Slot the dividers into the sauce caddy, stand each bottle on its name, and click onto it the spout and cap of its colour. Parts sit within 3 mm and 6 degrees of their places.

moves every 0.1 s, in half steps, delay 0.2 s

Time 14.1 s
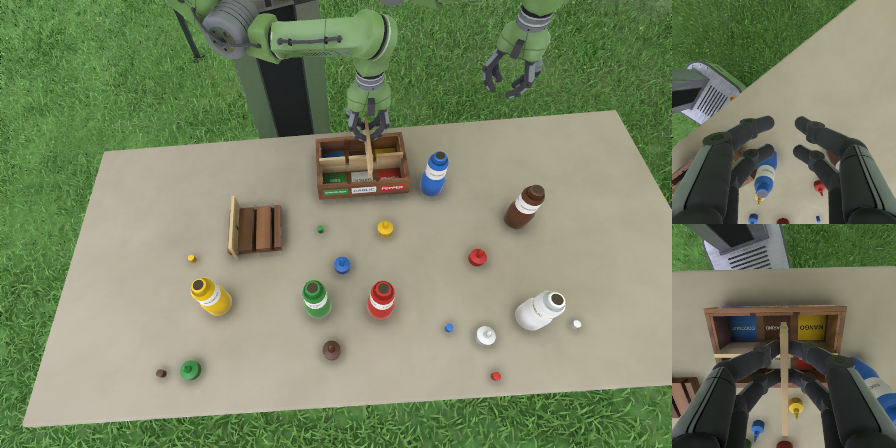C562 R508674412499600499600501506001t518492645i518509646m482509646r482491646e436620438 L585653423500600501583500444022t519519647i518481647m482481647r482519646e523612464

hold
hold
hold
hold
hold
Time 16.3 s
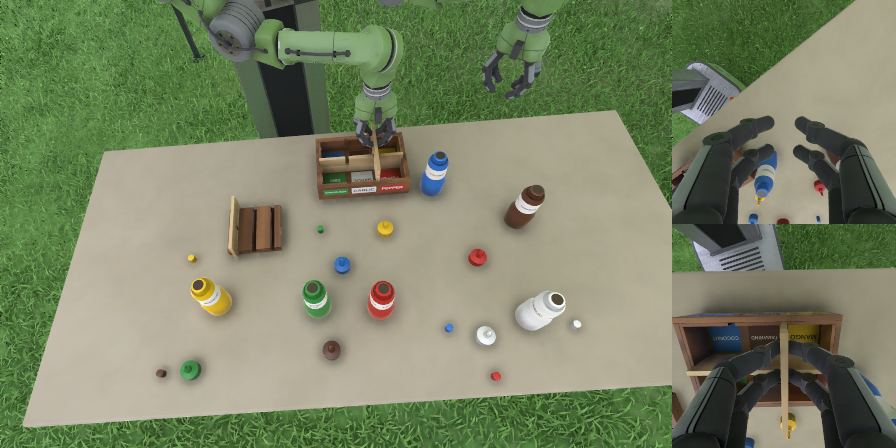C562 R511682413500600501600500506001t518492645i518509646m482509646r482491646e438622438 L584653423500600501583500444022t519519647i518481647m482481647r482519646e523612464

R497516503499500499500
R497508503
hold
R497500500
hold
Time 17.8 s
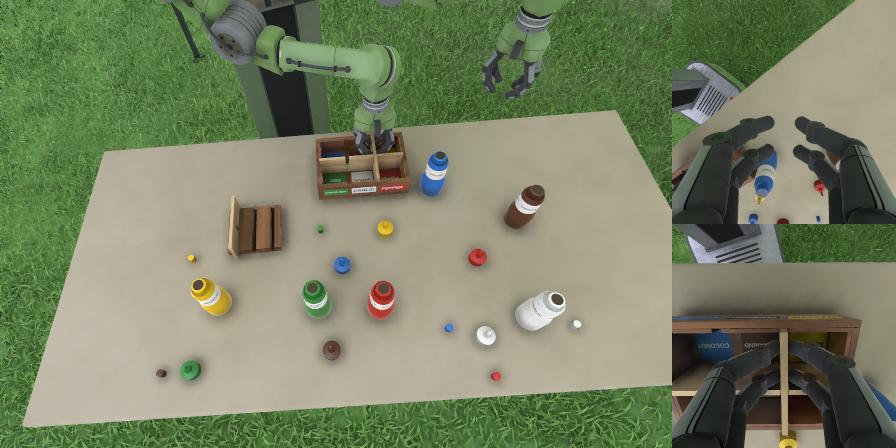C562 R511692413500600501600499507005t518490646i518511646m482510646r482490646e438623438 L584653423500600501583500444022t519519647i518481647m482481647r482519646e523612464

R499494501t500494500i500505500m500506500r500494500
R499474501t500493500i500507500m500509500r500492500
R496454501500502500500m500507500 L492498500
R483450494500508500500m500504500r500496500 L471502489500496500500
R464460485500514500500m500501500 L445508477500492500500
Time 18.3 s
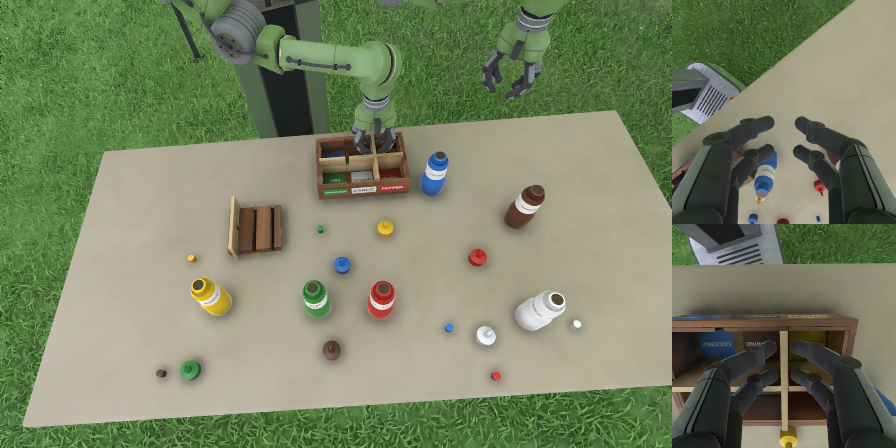C562 R511689413501600500600499507017t518484646i518517646m482517647r482483646e438623438 L584653423500600501583500444022t519519647i518481647m482481647r482519646e523612464

R439470470500520500500t500499500 L416514464500490500500
R419476461500524500500 L399516455499488499500
R405482452500526500500 L391520452499486501500
R399486449500526503500 L392522453499486501500
R398488448500528503500 L391522455499486501500
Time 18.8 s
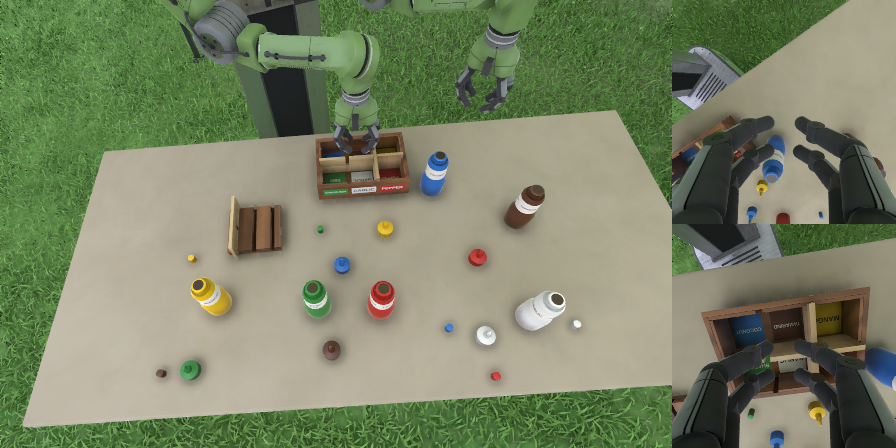C562 R498680406501600501600499491022t518481646i518519646m482519647r482481646e429624439 L567657414501600501587500450022t519519647i518481647m482481647r482519646e515615466

R398490448499528501500 L392522456499488501500
R397492446499528501500 L392522456499488501500
R397492446500528503500 L389520456499486501500
R397490446500528503500 L388516460499486501500
R395490445499528501500e478492515 L386514464500486503500
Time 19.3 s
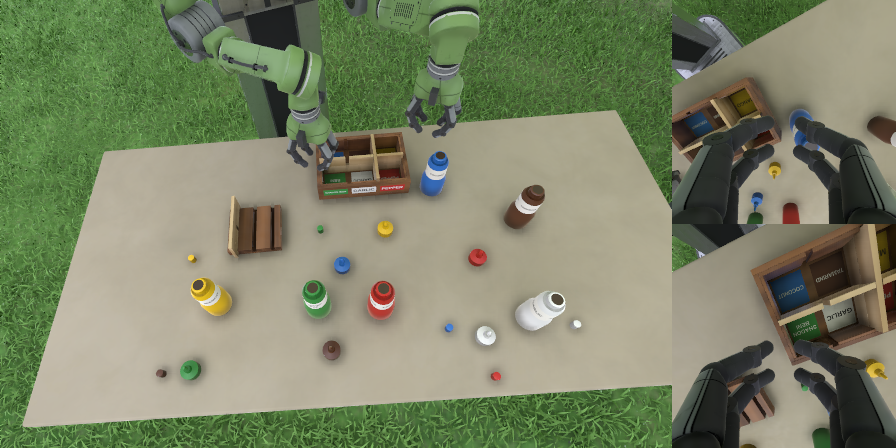C562 R472677393501600500595499467022t518481646i518519646m482519647r482481646e415625442 L539663403501600501592499461022t519519647i518481647m482481647r482519646e507621469

R395492445499528501500e484490512 L383512467500486503500
R397494446500528503500 L385510469499486501500
R397494446500528503500 L385512469499488501500
R395492448499528501500 L385514469499488501500
R395490451499528501500 L385514469500486503500
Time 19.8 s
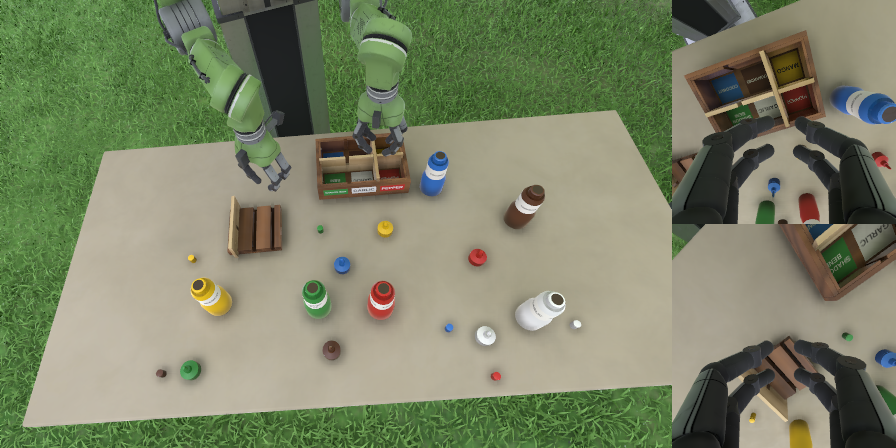C562 R446675379501600501584499445022t518481646i518519646m482519647r482481646e410623446 L510666394501600501596499473022t519519647i518481647m482481647r482519646e504625467

R394488455500528503500 L385514469498486504500
R392482462500528503500 L385514469497486503500
R389474470500528503500 L385514469499486501500
R390468477499528501500 L386514470499486501500
R390464483499528501500 L388516469499488501500
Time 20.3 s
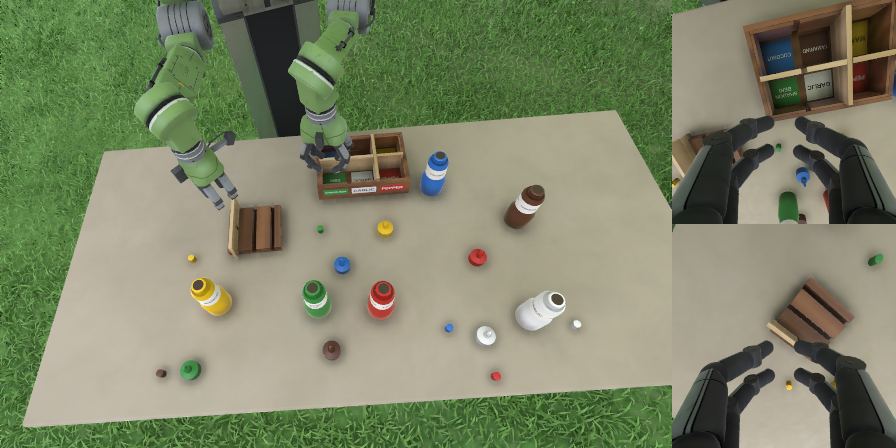C562 R419672367501600501567500426022t518481646i518519646m482519647r482481646e409622443 L480671385501600501599499485022t519519647i518481647m482481647r482519646e498627459

R391462484500528503500 L388520469500488503500
R390462486500530503500 L386520467500486503500
R391462487500530503500e478474463 L386522467497486503500
R393460486500528503500 L389522467497486503500
R394462487501528501500 L392524467497488503500
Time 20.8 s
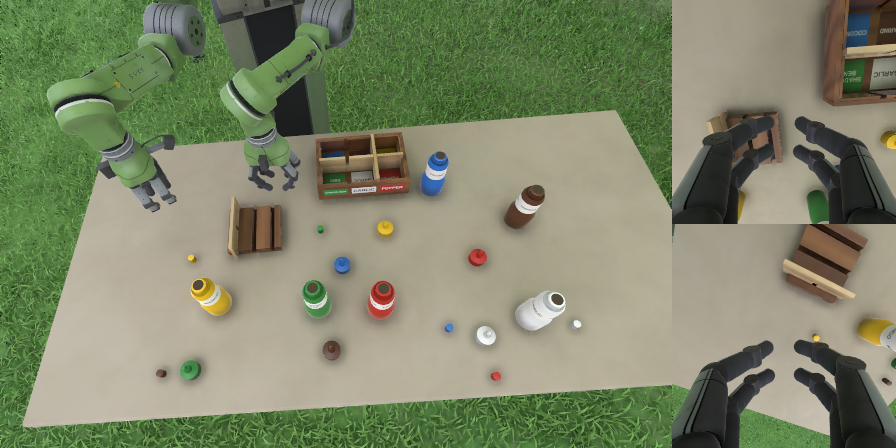C562 R390663362501600500546499411022t518481646i518519646m482519647r482481646e406619436 L451676377501600501600499497022t519519647i518481647m482481647r482519646e487624446

R398462489501528501500 L396524469499488501500
R415470492500522503500 L414526474499490501500
R438476496499516501500 L438522481497492503500
R469486499 L469512491
R491492503500504503500 L492502497
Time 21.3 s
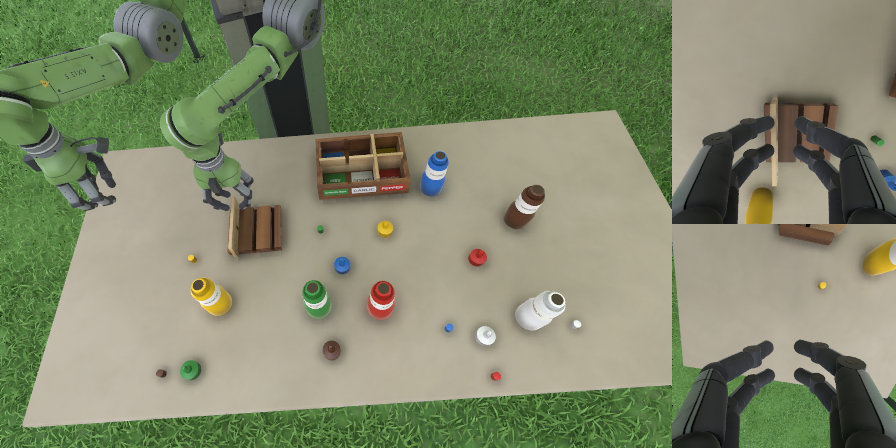C562 R365654359501600500525500403022t518481646i518519646m482519647r482481646e398613426 L425683370501600501600498507022t519519647i518481647m482481647r482519646e470613433

hold
hold
hold
hold
R501500501 L501498501
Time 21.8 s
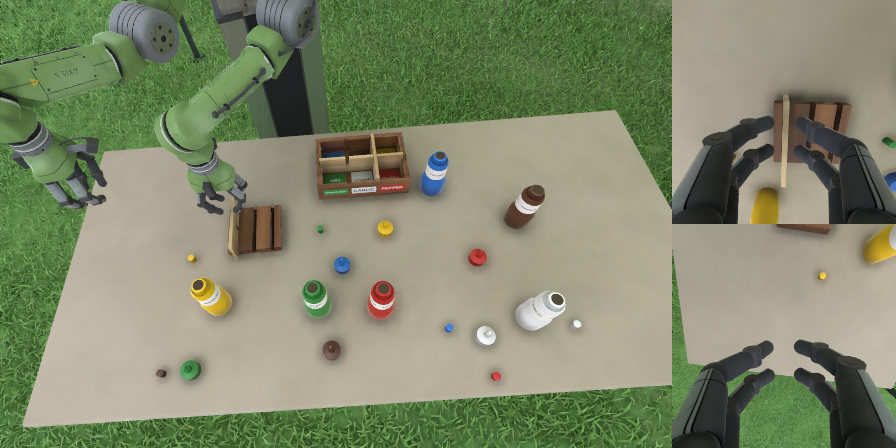C562 R363653359500600500522500403022t518481646i518519646m482519647r482481646e397612425 L423684369500600500600500508022t519519647i518481647m482481647r482519646e468611431

hold
L504498502
hold
hold
R503498503
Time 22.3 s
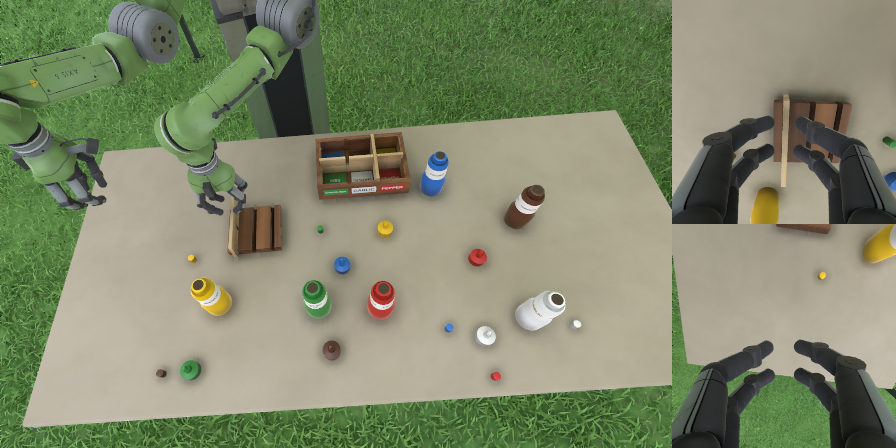C562 R363653359500600500522500403022t518481646i518519646m482519647r482481646e397612425 L423684368500600500600500508022t519519647i518481647m482481647r482519646e468611431

L501506504
L503520506
L503532506501500501500
L503534503
L501524501t500495500i500505500m500505500r500496501
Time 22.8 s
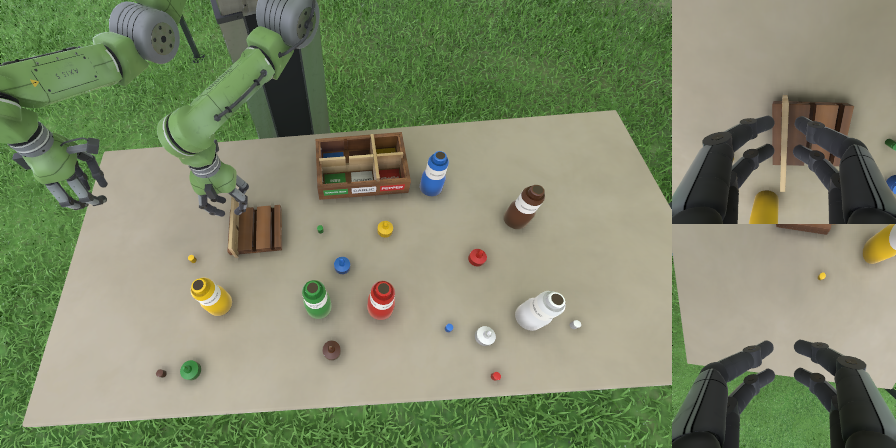C562 R363653359500600500523500403022t518481646i518519646m482519647r482481646e397612425 L423687369500600500600500508022t519519647i518481647m482481647r482519646e468611431

L503514503
L500506503t500495500i500505500m500505500r500496500
Lt500495500i500505500m500505500r500494500
L501500504t500495500i500505500m500505500r500494500
L503500503t500495500i500505500m500505500
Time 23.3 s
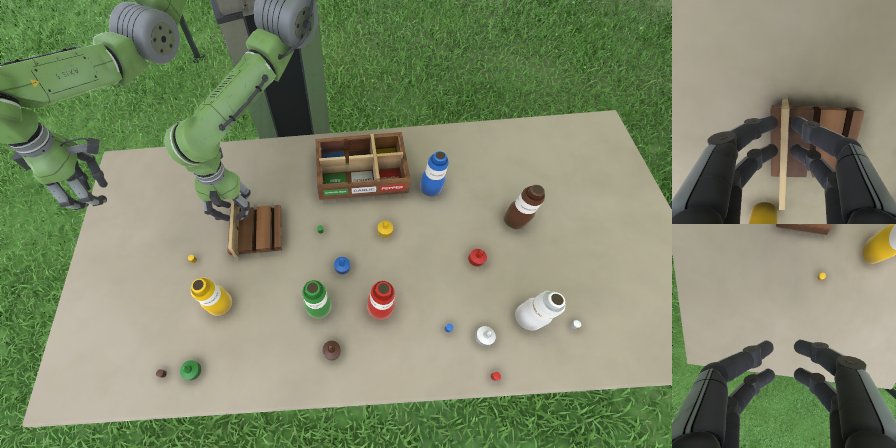C562 R363653359500600500523500403022t518481646i518519646m482519647r482481646e397612425 L423692369500600501600500508012t519514647i518486647m482486647r482516647e467610429

L503502503t500495500i500505500m500505500r500494500
L501502501t500500499i500501500m500501500r500497500
Lt500489495i500515493m500515493r500485493
L503498503t500480489i500529483m500529483r500472483
L503484503t500472483i500538473m500538473r500462473
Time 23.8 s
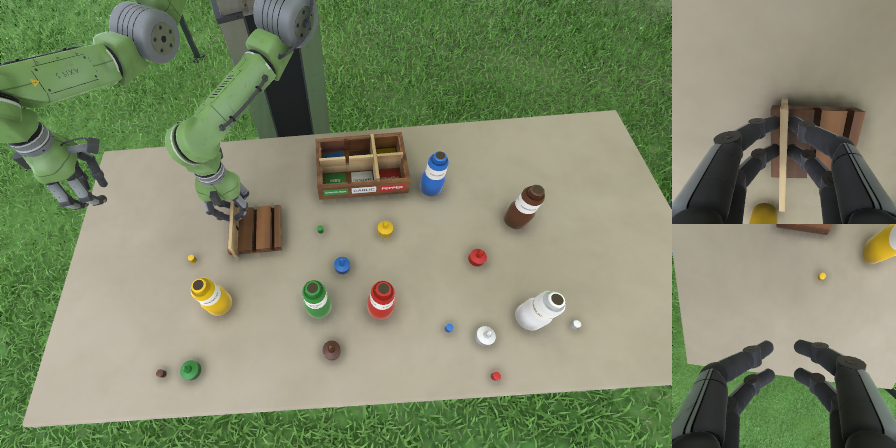C562 R363653359500600500523500403022t518481646i518519646m482519647r482481646e397612425 L423693369499600501600500508005t519510647i518489647m482489647r482510648e467610429

L503460503t500474484i500537474m500537475r500464475
L512448510
L532452522i500537475
R517498498500492500500t500493500i500506500m500506500r500494500 L557460537
R540502487499482501500t500488500i500512500m500512500r500488500 L577464549
